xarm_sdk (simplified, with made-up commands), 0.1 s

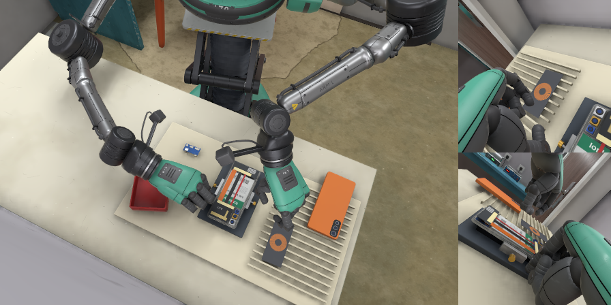R 623 59 27, 14 49 -86, 23 83 51, 0, tips 21 44 81, 17 48 125, 6 44 74, -10 40 67, -23 39 60. L 637 196 54, 11 -10 -99, -74 -67 -2, 16, tips 17 -24 106, 17 -67 107, 6 -43 74, -10 -40 66, -21 -39 59. Base. Camera 836 132 720, -43 -6 -90, -18 98 2
right.set_servo_cartesian([622.6, 58.5, 26.6, 149.1, 0.2, 164.6])
right.set_gripper_position(0)
right.move_thumb(21.4, 44.2, 80.5)
right.move_index(17.1, 48.0, 124.6)
right.move_middle(6.0, 43.7, 74.2)
right.move_ring(-10.3, 40.3, 66.6)
right.move_little(-22.5, 38.6, 60.2)
left.set_servo_cartesian([636.8, 196.4, 54.1, -178.9, -8.7, -47.9])
left.set_gripper_position(145)
left.move_thumb(16.9, -23.6, 106.2)
left.move_index(17.4, -66.8, 107.3)
left.move_middle(6.3, -43.2, 74.1)
left.move_ring(-9.8, -40.3, 66.0)
left.move_little(-21.0, -39.3, 59.3)
base.move(0.0, 0.0, 0.0)

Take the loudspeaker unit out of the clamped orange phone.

right.set_servo_cartesian([622.9, 59.1, 17.8, 149.7, 0.0, 164.7])
right.move_thumb(21.4, 44.4, 80.6)
right.move_index(17.2, 44.6, 123.5)
right.move_ring(-10.3, 40.3, 66.5)
right.move_little(-22.3, 38.6, 60.4)
left.set_servo_cartesian([605.6, 178.0, 55.0, -179.4, -8.9, -69.6])
left.set_gripper_position(128)
left.move_thumb(16.9, -25.5, 105.8)
left.move_index(17.3, -66.6, 107.2)
left.move_middle(6.3, -43.3, 74.1)
left.move_ring(-9.9, -40.3, 65.5)
left.move_little(-21.6, -39.0, 59.4)
base.move(0.1, 0.0, 0.0)
